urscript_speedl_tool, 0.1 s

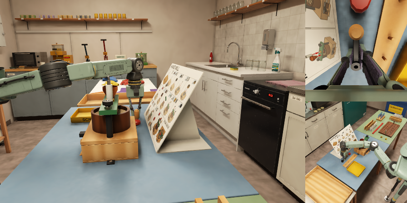R -90 318 1003, 0 100 0, -99 0 -17, 15. Base. Camera 337, 0 25 97, 100 1 0

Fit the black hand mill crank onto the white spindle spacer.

speedl(in_tool([0.024, -0.004, -0.080, 0.00, 0.00, 0.00]), a=5)
rq_move(254)
set_base([0.000, 0.000, 0.00])
